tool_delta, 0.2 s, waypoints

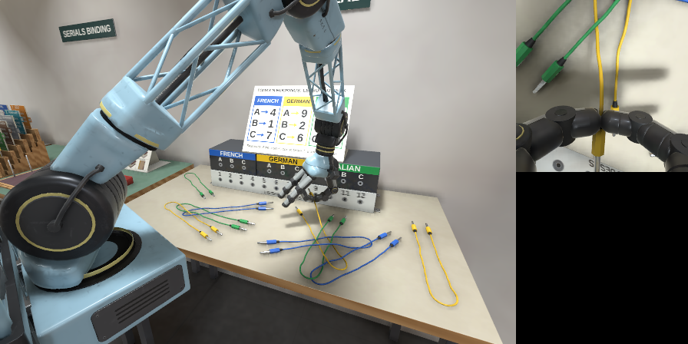R 187 423 805, -14 99 2, -98 -13 -17, 0, tips 0 -13 158, 30 111 168, 0 8 160, -30 111 168. Base. Camera 501, -1 36 93, 100 2 0

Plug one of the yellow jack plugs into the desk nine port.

R504508504488503533500t500507496i500497501m500487493r500497501 B500500500
